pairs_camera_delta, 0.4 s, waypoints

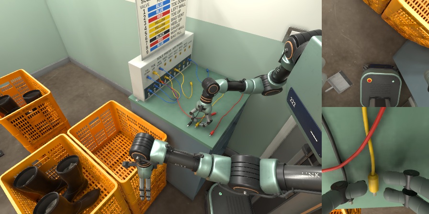R 211 93 1030, -15 84 52, 79 41 -45, 18, tips 0 -18 129, 12 17 131, -12 17 131. L -53 289 745, 2 70 72, 6 -72 69, 126, tips 0 75 145, 12 -74 147, -12 -74 147. Base. Camera 823, -2 -69 -72

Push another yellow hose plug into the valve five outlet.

R: position x=+0 y=+7 z=+8 rotation rx=+0.1 ry=-0.2 rz=+0.3 grip=-1 thumb thumb_x=+0 thumb_y=-1 thumb_z=+0 index index_x=+0 index_y=+0 index_z=+0 middle middle_x=+0 middle_y=+0 middle_z=+0 | L: position x=-1 y=+0 z=+1 | base forward=+0 left=+0 turn_left=+0.0
